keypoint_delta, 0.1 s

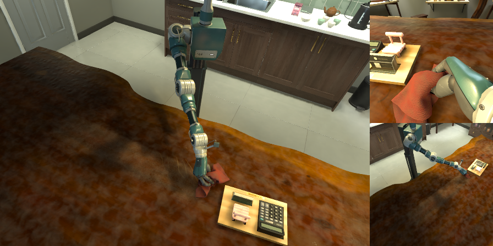R 202 1054 619, 53 79 -29, -45 -2 -89, 4, tips 0 34 123, 25 47 125, 7 58 128, -10 43 56, -22 42 51. Base. Camera 1840, 5 71 70, 100 -7 0

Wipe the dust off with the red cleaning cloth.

R500502499497501497502502505t520549473i491479488m497470482r500499501l501499501 B541477501
